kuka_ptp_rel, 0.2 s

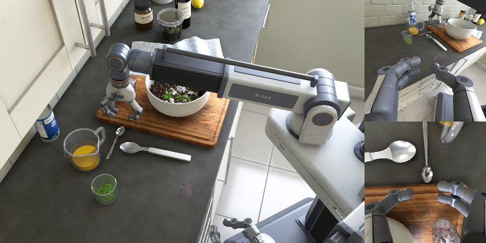R joints 35 98 186 6 -95 10, 564 -506 978, 10 5 -99, 71 -70 3, 40, tips 0 -29 130, 12 28 130, -12 28 130. L joints 12 100 16 65 -95 13, 514 41 1107, 18 -88 -43, -97 -22 5, 18, tips 0 18 145, 12 -17 147, -12 -17 147. Torso joints 625. Camera 788 359 1979, -30 -57 -76, -89 46 0

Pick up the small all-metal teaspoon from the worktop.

R: PTP_REL {A1 -0.01, A2 0.67, A3 1.1, A4 0.01, A5 -0.66, A6 0.07}
R: GRIP(40.8)
L: PTP_REL {A1 -0.05, A2 0.92, A3 1.3, A4 0.07, A5 -0.34, A6 0.86}
L: GRIP(18.4)
SET_torso({t1 -17.0})
